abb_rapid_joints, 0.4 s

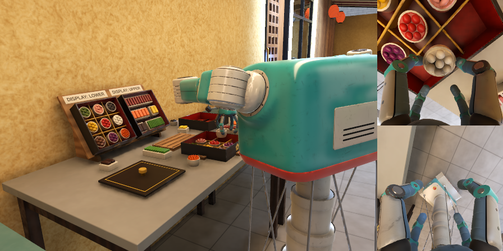R joints 77 78 -71 131 94 -83 -116, 356 -276 894, 0 -1 -100, -99 -10 0, 80, tips 0 -47 123, 47 0 123, 0 46 123, -46 0 123. L joints 87 16 -71 69 -96 89 100, 487 -19 854, -1 -1 -100, 87 50 -1, 64, tips 0 40 123, 43 0 123, 0 -37 123, -36 0 123. Torso joints 372. Base. Camera -535 688 1188, 87 -43 -24, -45 -89 -4
T_ROB_R: MoveAbsJ [77.5,77.6,-71.0,130.8,93.7,-83.3,-116.0], vmax, fine, tool0;
T_ROB_R: g_MoveTo 79.5;
T_ROB_R: Set_thumb [0.0,-46.7,123.1];
T_ROB_R: Set_index [47.0,0.0,123.3];
T_ROB_R: Set_middle [0.0,46.3,123.0];
T_ROB_R: Set_ring [-46.4,0.0,123.0];
T_ROB_L: MoveAbsJ [87.1,15.5,-70.7,69.3,-96.1,89.4,99.7], vmax, fine, tool0;
T_ROB_L: g_MoveTo 63.7;
T_ROB_L: Set_thumb [0.0,39.9,123.4];
T_ROB_L: Set_index [42.9,0.0,123.2];
T_ROB_L: Set_middle [0.0,-37.2,122.8];
T_ROB_L: Set_ring [-36.5,0.0,122.7];
Set_torso [371.6];
Set_base [0.0,0.0,0.0];

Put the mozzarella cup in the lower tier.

T_ROB_R: g_MoveTo 79.2;
T_ROB_R: Set_thumb [0.0,-47.0,123.1];
T_ROB_R: Set_index [46.8,0.0,123.3];
T_ROB_R: Set_middle [0.0,46.6,123.0];
T_ROB_R: Set_ring [-45.8,0.0,123.1];
T_ROB_L: MoveAbsJ [86.4,14.7,-71.4,68.0,-96.8,88.4,99.0], vmax, fine, tool0;
T_ROB_L: g_MoveTo 50.2;
T_ROB_L: Set_thumb [0.0,31.3,121.0];
T_ROB_L: Set_index [29.7,1.0,121.1];
T_ROB_L: Set_middle [0.0,-29.5,120.8];
T_ROB_L: Set_ring [-28.0,0.0,121.0];
